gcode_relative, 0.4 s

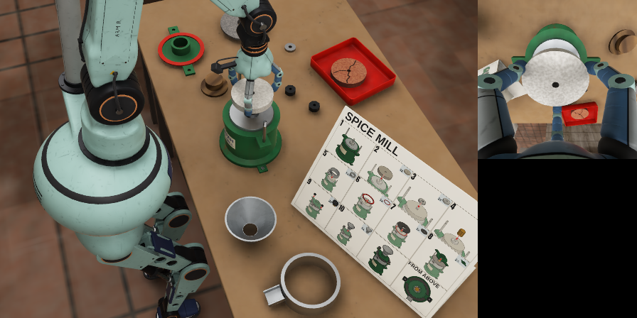R 299 1 199, 0 1 -100, 50 86 1, 96, tips 0 -60 147, 47 26 147, -48 27 147. Base. Camera -63 -894 1275, 20 54 -82, 94 -34 0

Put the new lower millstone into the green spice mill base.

G91 G1 X-0.5 Y0.3 Z-9.7 A0.0 B0.0 C0.0 S81.9
